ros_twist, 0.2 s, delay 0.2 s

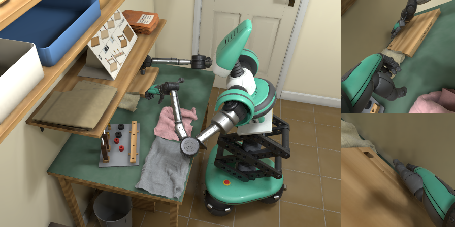R 862 -131 -3, 37 11 -92, 89 26 38, 0, tips 65 96 80, 23 84 106, 4 84 111, -13 78 106, -32 71 91. L 561 104 93, 16 -8 -98, -85 50 -18, 42, tips 15 -18 124, 21 -75 126, 4 -75 125, -13 -75 122, -27 -78 109. Base. Camera 134 1469 1286, 18 -72 -67, -97 -25 0

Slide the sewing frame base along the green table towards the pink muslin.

right_twist: {linear: {x: -0.011, y: 0.000, z: 0.000}, angular: {x: 0.00, y: 0.00, z: 0.00}}
right_gripper: {position: 0.000}
right_thumb: {thumb_x: 0.000, thumb_y: 0.000, thumb_z: 0.000}
right_index: {index_x: 0.000, index_y: -0.006, index_z: -0.003}
right_middle: {middle_x: 0.000, middle_y: 0.000, middle_z: 0.000}
right_ring: {ring_x: 0.000, ring_y: 0.000, ring_z: 0.000}
right_little: {little_x: 0.001, little_y: -0.005, little_z: -0.004}
left_twist: {linear: {x: 0.000, y: 0.000, z: 0.000}, angular: {x: 0.00, y: 0.00, z: 0.00}}
left_gripper: {position: 0.042}
left_thumb: {thumb_x: 0.000, thumb_y: 0.000, thumb_z: 0.000}
left_index: {index_x: 0.000, index_y: 0.000, index_z: 0.000}
left_middle: {middle_x: 0.000, middle_y: 0.000, middle_z: 0.000}
left_ring: {ring_x: 0.000, ring_y: 0.000, ring_z: 0.000}
left_little: {little_x: 0.000, little_y: 0.000, little_z: 0.000}
cmd_vel: {linear: {x: 0.000, y: 0.000}, angular: {z: 0.00}}
